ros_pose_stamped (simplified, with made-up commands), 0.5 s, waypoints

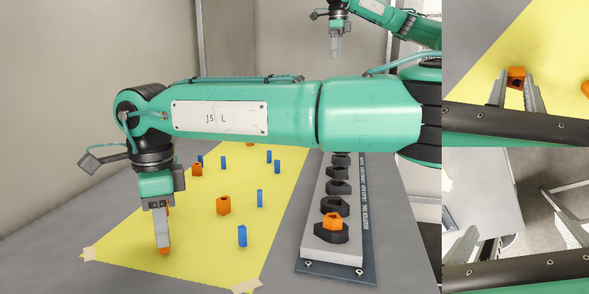R 480 -344 267, 0 0 -100, 0 -100 0, 110. L 619 623 33, -1 0 -100, 63 -77 0, 22. Base. Camera 309 1012 326, 43 -86 -29, -90 -43 -5
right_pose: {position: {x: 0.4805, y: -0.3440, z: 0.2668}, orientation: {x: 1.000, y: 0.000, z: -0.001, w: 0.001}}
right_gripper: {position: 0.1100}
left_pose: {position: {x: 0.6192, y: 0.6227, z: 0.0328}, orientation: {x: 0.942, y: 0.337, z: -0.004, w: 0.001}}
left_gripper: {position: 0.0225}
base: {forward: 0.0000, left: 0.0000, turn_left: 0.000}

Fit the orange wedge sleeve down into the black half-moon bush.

right_pose: {position: {x: 0.4799, y: -0.3441, z: 0.2670}, orientation: {x: 1.000, y: 0.000, z: -0.001, w: 0.001}}
left_pose: {position: {x: 0.5458, y: 0.5648, z: 0.0785}, orientation: {x: 1.000, y: 0.021, z: -0.001, w: 0.000}}
left_gripper: {position: 0.0000}
base: {forward: -0.0001, left: -0.0001, turn_left: 0.000}
